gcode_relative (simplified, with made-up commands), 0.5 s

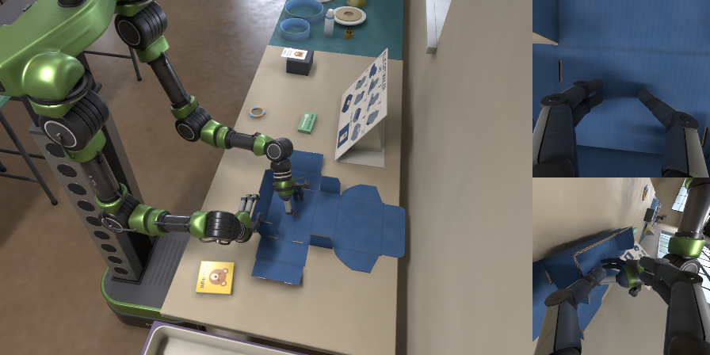R 485 -91 124, 20 92 -34, -27 39 88, 46, tips 0 -30 145, 12 33 146, -12 33 146. L 606 18 24, 35 6 -94, -6 -99 -9, 49, tips 0 33 146, 12 -33 147, -12 -33 147. Base. Camera 672 -911 1243, -12 64 -75, 99 17 -1

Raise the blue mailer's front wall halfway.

T1 G91 G1 X25.8 Y-2.0 Z-7.2 A-0.4 B-2.3 C1.0 S54.3
T1 M100 (thumb) 0.0 -3.5 -1.0
T2 G91 G1 X0.3 Y0.1 Z-0.2 A0.0 B0.0 C0.0 S55.0
T2 M100 (thumb) 0.0 1.7 -0.1
